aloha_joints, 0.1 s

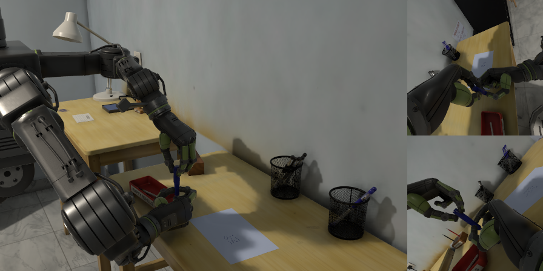R joints 26 68 -91 114 86 62 52, 376 -193 79, 49 86 10, 86 -50 6, 1, tips 18 35 106, 19 56 108, 7 45 63, -10 43 56, -22 41 51. L joints 87 -2 -92 96 63 -62 48, 370 -200 136, -3 2 -100, -53 85 3, 7, tips 15 -36 124, 24 -59 125, 6 -58 125, -10 -41 65, -21 -40 59. Torso joints 352. Base. Camera -32 -1092 564, 45 83 -33, 88 -48 -2
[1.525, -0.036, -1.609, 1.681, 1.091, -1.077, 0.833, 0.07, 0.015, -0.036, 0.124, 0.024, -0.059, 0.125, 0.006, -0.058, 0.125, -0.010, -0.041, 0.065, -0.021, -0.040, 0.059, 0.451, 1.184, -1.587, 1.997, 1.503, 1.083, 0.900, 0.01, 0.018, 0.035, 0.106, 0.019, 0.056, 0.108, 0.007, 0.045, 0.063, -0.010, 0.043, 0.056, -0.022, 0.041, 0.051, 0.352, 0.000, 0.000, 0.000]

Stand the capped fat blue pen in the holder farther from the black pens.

[1.529, -0.034, -1.603, 1.684, 1.097, -1.081, 0.830, 0.00, 0.017, -0.051, 0.118, 0.023, -0.051, 0.122, 0.006, -0.051, 0.122, -0.010, -0.041, 0.062, -0.021, -0.040, 0.057, 0.451, 1.183, -1.587, 1.997, 1.503, 1.083, 0.900, 0.00, 0.020, 0.055, 0.093, 0.024, 0.035, 0.091, 0.007, 0.045, 0.063, -0.010, 0.043, 0.056, -0.021, 0.041, 0.051, 0.352, 0.000, 0.000, 0.000]
